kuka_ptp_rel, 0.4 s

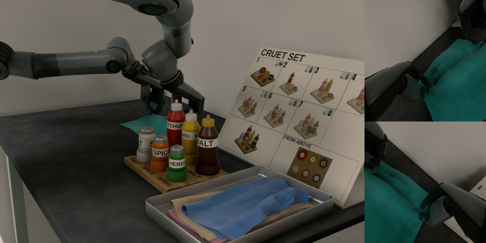R joints 74 37 -90 76 -131 50 -106, 622 -40 46, -2 0 -100, 100 1 -2, 1, tips 17 34 124, 25 59 125, 6 44 75, -13 41 67. L joints 22 25 -33 91 13 -63 33, 627 154 41, 0 1 -100, -99 12 0, 0, tips 17 -46 121, 25 -58 123, 6 -45 63, -14 -43 56. Torso joints 709. Base. Camera -42 -975 390, 55 79 -28, 82 -57 1

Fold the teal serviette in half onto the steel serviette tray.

R: PTP_REL {A1 -0.04, A2 -0.12, A3 0.02, A4 -0.35, A5 0.10, A6 -0.15, A7 -0.22}
R: GRIP(17.0)
R: SET_thumb({thumb_x 0.0, thumb_y -8.4, thumb_z 0.0})
R: SET_index({index_x 0.3, index_y 8.8, index_z -0.1})
L: GRIP(0.4)
